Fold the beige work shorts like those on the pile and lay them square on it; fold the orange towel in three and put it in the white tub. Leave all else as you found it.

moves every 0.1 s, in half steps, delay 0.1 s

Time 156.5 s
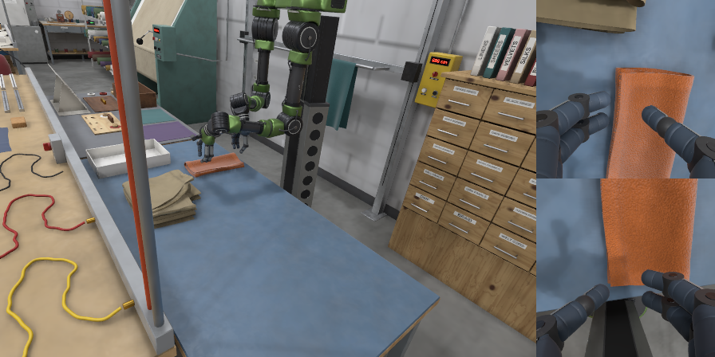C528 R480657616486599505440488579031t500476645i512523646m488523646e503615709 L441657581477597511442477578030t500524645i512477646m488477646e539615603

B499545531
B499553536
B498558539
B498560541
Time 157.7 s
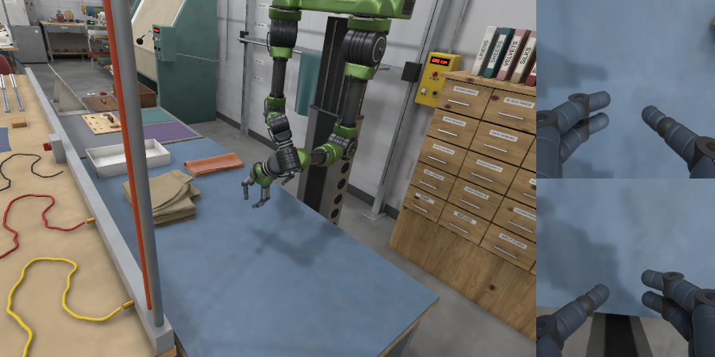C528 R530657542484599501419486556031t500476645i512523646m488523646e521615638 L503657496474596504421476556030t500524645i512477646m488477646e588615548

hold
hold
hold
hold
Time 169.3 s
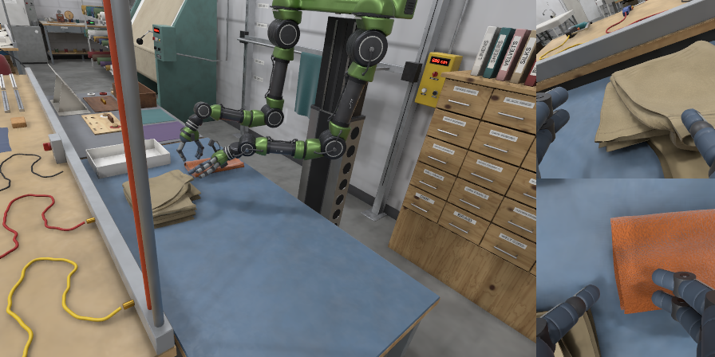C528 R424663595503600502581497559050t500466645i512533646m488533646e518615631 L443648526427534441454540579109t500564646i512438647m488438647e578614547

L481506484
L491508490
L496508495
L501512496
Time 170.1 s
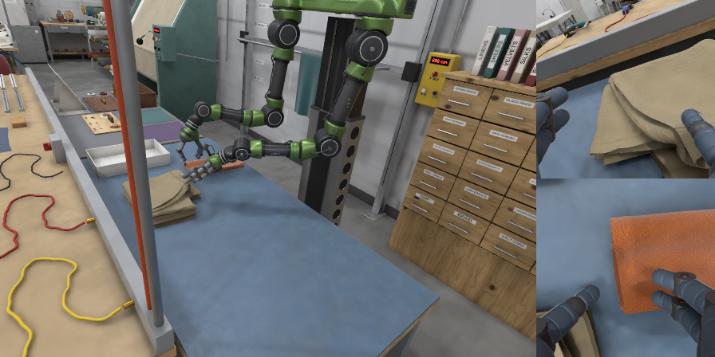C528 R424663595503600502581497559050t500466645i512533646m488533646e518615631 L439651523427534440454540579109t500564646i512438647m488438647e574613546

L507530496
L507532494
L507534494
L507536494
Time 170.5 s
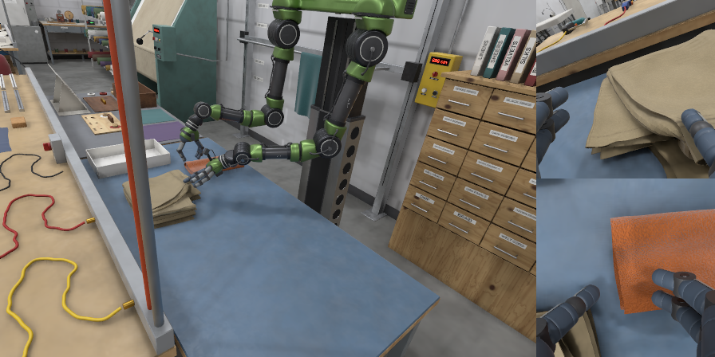C528 R424663595503600502581497559050t500466645i512533646m488533646e518615631 L440656522427534440454540579109t500564646i512438647m488438647e573613546

L507540494
L509542493
L508542492
L507530494
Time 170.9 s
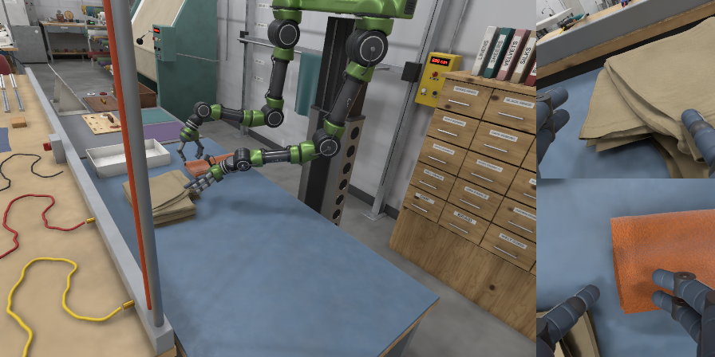C528 R424663595503600502581497559050t500466645i512533646m488533646e518615631 L440663521427534441454540579109t500564646i512438647m488438647e572613545

hold
hold
hold
L505510496499500496500t500501500
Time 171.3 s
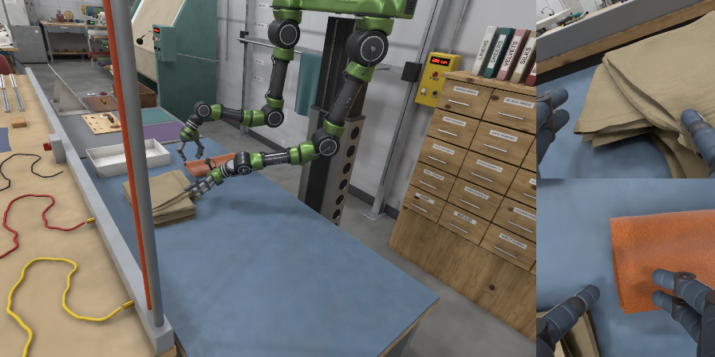C528 R424663595503600502581497559050t500466645i512533646m488533646e518615631 L441665520427533441453539580108t500563646i512438647m488438647e572612545

hold
R502498499 L506508498
Lt500502500
Lt500502499
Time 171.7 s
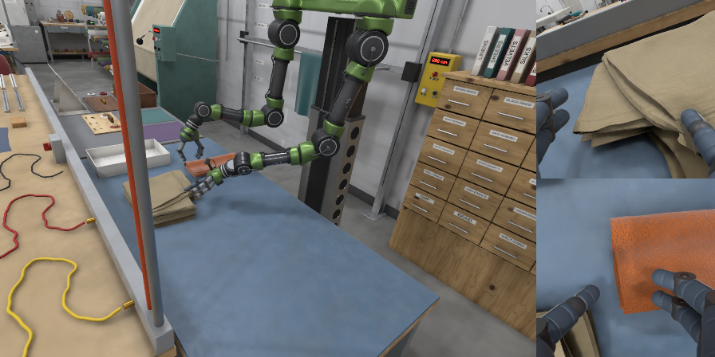C528 R424663595503600502581497559050t500466645i512533646m488533646e518615631 L441665520427534441453538580108t500563646i512438647m488438647e572612545

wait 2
L506488498
R502498499 L508468498t500502500
L508452498t500502500
L506442498
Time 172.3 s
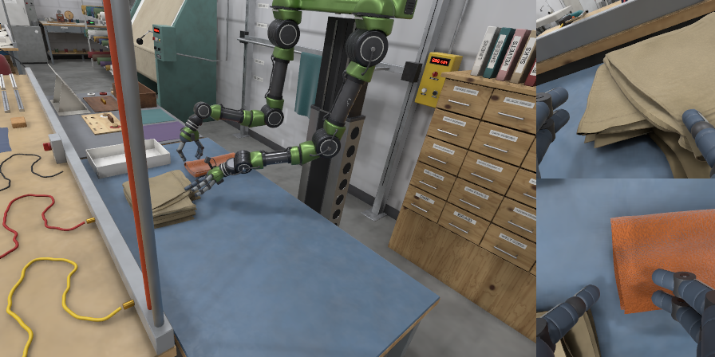C528 R424663595503600502581497559050t500466645i512533646m488533646e518615631 L441663520427534441454539580110t500565645i512438647m488438647e572613545

L506442500
L506448500t500499500
L507454502
L507462502
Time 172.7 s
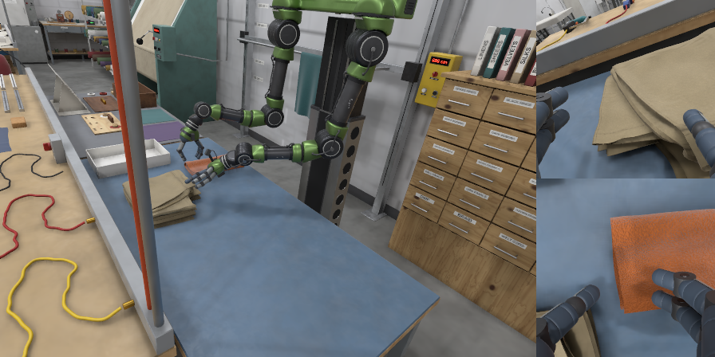C528 R424663595503600502581497559050t500466645i512533646m488533646e518615631 L442655520427534441454540579110t500565645i512438647m488438647e575613546

L509468504t500499500
L512474507
L517478510
L523482514
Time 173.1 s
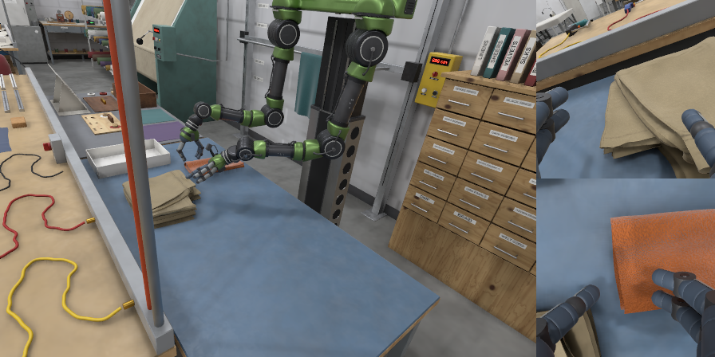C528 R424663595503600502581497559050t500466645i512533646m488533646e518615631 L443650521427534441454540579109t500564645i512438647m488438647e577614546

L528482519502500499500
L532484524
L537486527501500498500
L541488528501500498500
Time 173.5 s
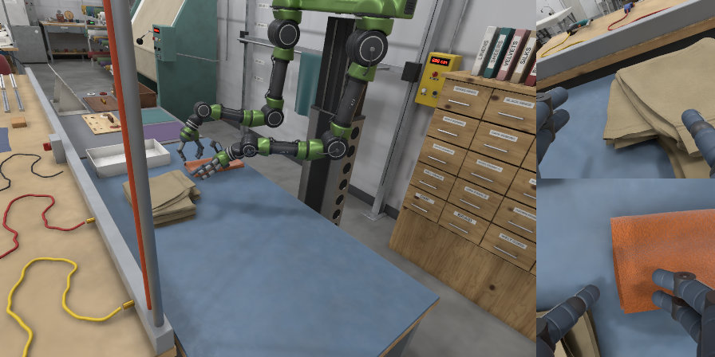C528 R424663595503600502581497559050t500466645i512533646m488533646e518615631 L447647524427535441454540580109t500564645i512438647m488438647e581614546

L544490531
L544494531503500497500
L534496524
hold
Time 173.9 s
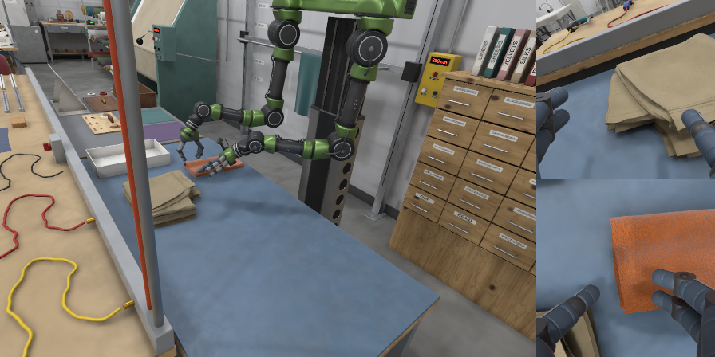C528 R424663595503600502581497559050t500466645i512533646m488533646e518615631 L454646529428537441455539580109t500564645i512438647m488438647e588615547

hold
hold
hold
R504514501
R507528502501500498500
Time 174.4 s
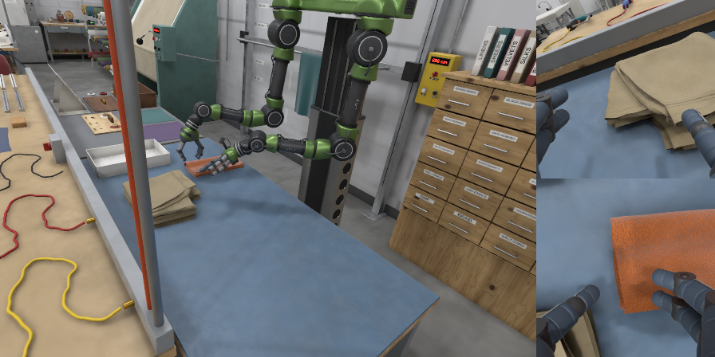C528 R424663595503600502581497559050t500466645i512533646m488533646e518615631 L455646530428538442455539580109t500564645i512438647m488438647e589615547

R509538504
R509540504
R507540502501500498500
R507538502
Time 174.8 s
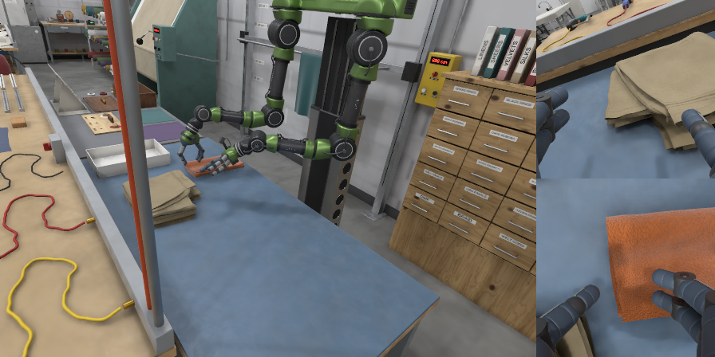C528 R424669595504600503581495559050t500466645i512533646m488533646e519615631 L455646530428538442455539580109t500564645i512438647m488438647e589615547

R507532502502500499500
R507528502502500499500
R504526501
R504524501
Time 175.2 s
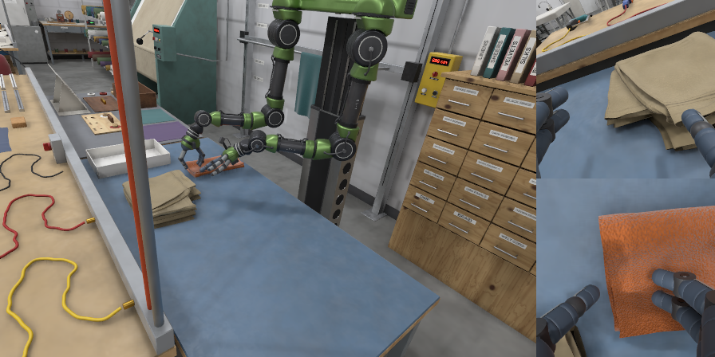C528 R425674595505600504581494559050t500466645i512533646m488533646e519615631 L455646530428538442455539580109t500564645i512438647m488438647e589615547

R502520501
R502518501
R502514501
R502512499i500500501m500501501
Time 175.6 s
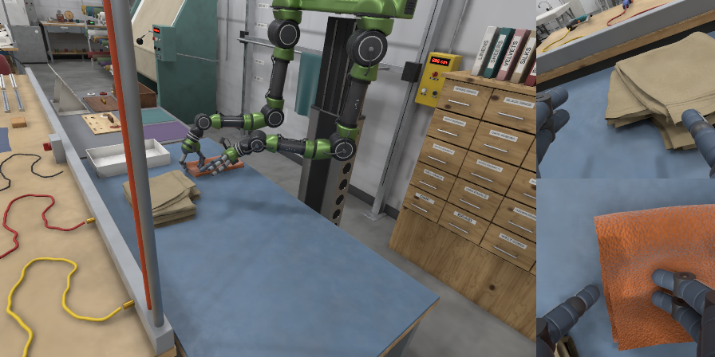C528 R425678596505600504581493559050t500466645i512533646m488532646e519615631 L455646530428538442455539580109t500564645i512438647m488438647e589615547

hold
R502510501
R502510501500500500500
hold
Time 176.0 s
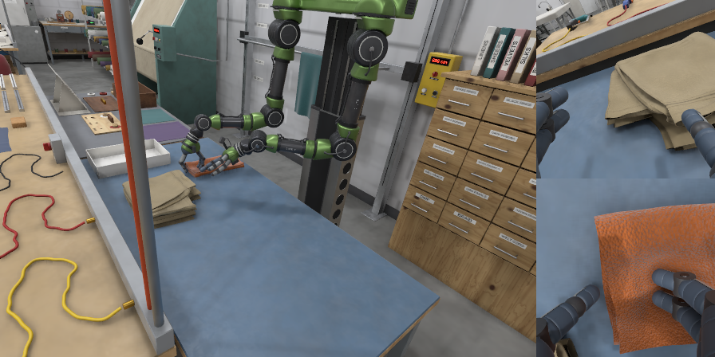C528 R425679595505600504581493559050t500466645i512533646m488533646e518615631 L455646530428538442455539580109t500564645i512438647m488438647e589615547

hold
R505508503t500504500i500496501m500496501
R507508504t500505500i500495500m500495500
R510508506t500505500
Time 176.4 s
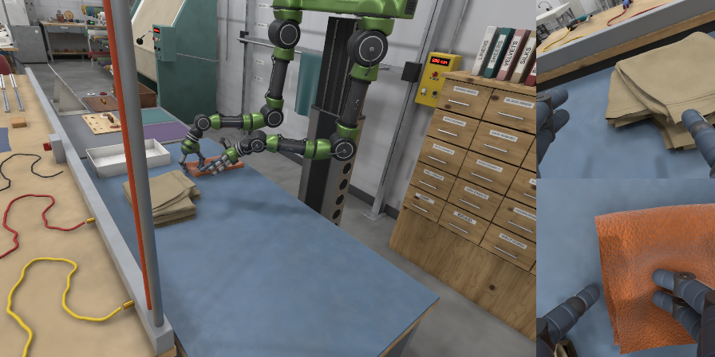C528 R425679595506600505581492559050t500467645i512533647m488533646e517615631 L455646530428538442455539580109t500564645i512438647m488438647e589615547

R510510506t500505500i500495500m500495500
R510510506t500505500i500495500
R510508506t500505500m500496501
R510508506t500505500i500496501m500496501
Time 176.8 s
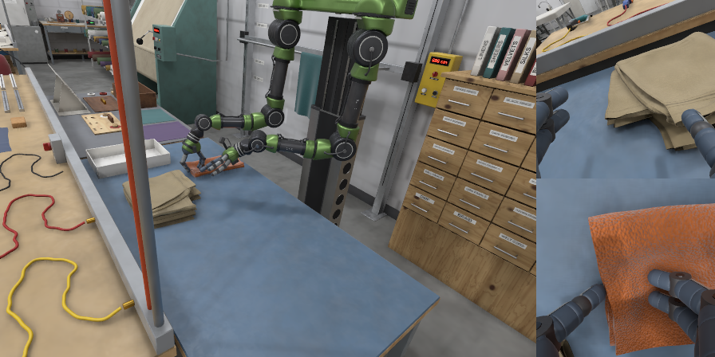C528 R426679596506600505581492559039t500473646i512529646m488529646e519615631 L455646530428538442455539580109t500564645i512438647m488438647e589615547

R510510506t500505500i500496501m500496501
R510510506t500505500i500496501m500496501
R510510506t500505500i500495500m500496500
R510510506t500505500i500495500m500496500
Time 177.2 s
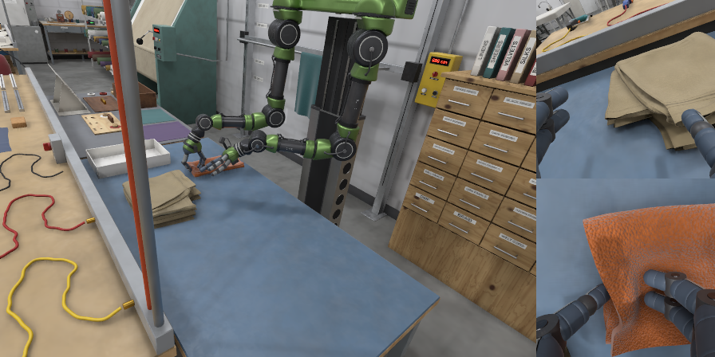C528 R427679597506600505581493559030t500478646i512525646m488525646e520615631 L455646530428538442455539580109t500564645i512438647m488438647e589615547

R510510506t500505500m500496501
R510510506t500505500i500496501m500497501
R508510506t500505500i500496501m500497501
R508510506t500506500i500496501m500497501
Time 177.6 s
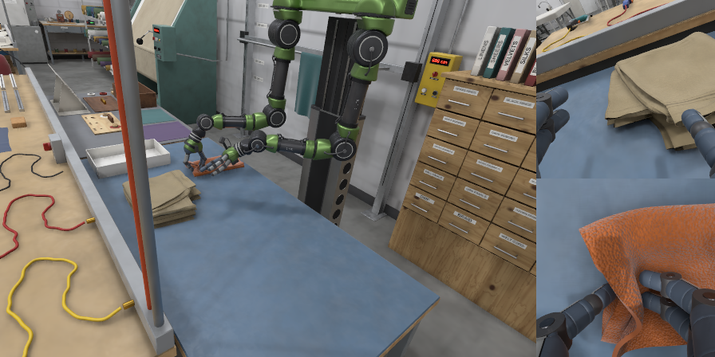C528 R428679597506600505581493559020t500484646i512521646m488520646e521615632 L455646530428538442455539580109t500564645i512438647m488438647e589615547

R510510506t500506500i500496501m500497501
R510510506t500506500i500496501m500497501
R510512506t500502499i500495500m500496501
Ri500498500
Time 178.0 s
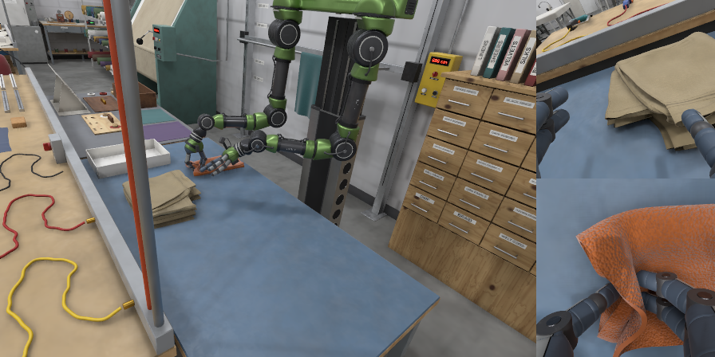C528 R429678598505600505581493559014t500487647i512517647m488517646e522615632 L455646530428538442455539580109t500564645i512438647m488438647e589615547

R507512504i500500499m500496500
Rt500510496i500496499m500498499
Rt500520492i500490497m500491497
Rt500527486i500483494m500485494
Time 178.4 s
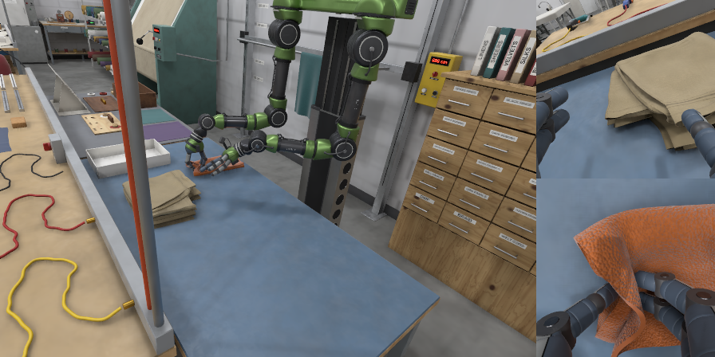C528 R429679598505600504581493559013t500486647i512516646m488515646e522615632 L455646530428538442455539580109t500564645i512438647m488438647e589615547

Rt500527485i500482493m500483493
Rt500525486
Rm500483494
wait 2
R505500503
R507488504497500503500
